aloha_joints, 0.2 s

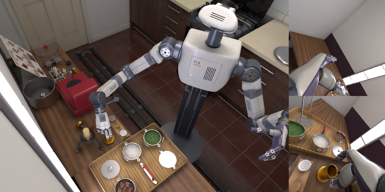R joints 7 43 9 93 68 -78 -44, 500 -419 126, 0 0 -100, 77 64 0, 64, tips 15 7 125, 24 86 125, 6 86 125, -10 40 66, -21 39 59. L joints 11 27 38 134 71 -84 81, 464 307 461, 45 -88 -13, -86 -47 21, 96, tips 15 12 123, 21 -106 124, 4 -106 125, -13 -107 122, -28 -104 102. Torso joints 845. Base. Camera 1044 -8 1270, -60 -21 -77, -37 93 4
[0.193, 0.473, 0.663, 2.341, 1.240, -1.460, 1.418, 1.00, 0.015, 0.012, 0.123, 0.021, -0.106, 0.124, 0.004, -0.106, 0.125, -0.013, -0.107, 0.122, -0.028, -0.104, 0.102, 0.116, 0.749, 0.156, 1.623, 1.185, -1.357, -0.760, 0.67, 0.015, 0.007, 0.125, 0.024, 0.086, 0.125, 0.006, 0.086, 0.125, -0.010, 0.040, 0.066, -0.021, 0.039, 0.059, 0.845, 0.000, 0.000, 0.000]

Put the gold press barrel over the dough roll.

[0.194, 0.474, 0.662, 2.340, 1.239, -1.460, 1.418, 1.00, 0.015, 0.012, 0.123, 0.021, -0.106, 0.124, 0.004, -0.106, 0.125, -0.013, -0.107, 0.122, -0.028, -0.104, 0.102, 0.104, 0.733, 0.148, 1.594, 1.176, -1.327, -0.790, 0.59, 0.015, 0.011, 0.125, 0.024, 0.081, 0.125, 0.006, 0.081, 0.125, -0.010, 0.040, 0.066, -0.022, 0.039, 0.059, 0.845, 0.000, 0.000, 0.000]
